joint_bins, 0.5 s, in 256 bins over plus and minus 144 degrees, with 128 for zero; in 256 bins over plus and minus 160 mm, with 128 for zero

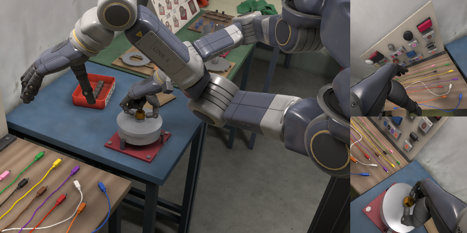R joints 68 66 -104 113 31 -67 61, 465 -230 91, -1 0 -100, 100 -9 -1, 19, tips 17 23 106, 17 71 108, 6 43 73, -10 40 64, -21 39 57. L joints -44 75 40 81 -48 -98 -13, 590 67 337, 0 0 -100, -100 0 0, 96, tips 15 12 123, 21 -106 124, 4 -106 125, -13 -107 122, -28 -104 102. Torso joints 622. Base. Camera 351 742 803, 1 -81 -58, -99 -8 9

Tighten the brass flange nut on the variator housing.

129 142 122 119 170 154 73 49 128 128 128 128 128 128 128 128 128 128 128 129 128 128 128 128 128 128 128 128 128 128 255 128 128 128 128 128 128 128 128 128 128 128 128 128 128 128 129 128 128 128
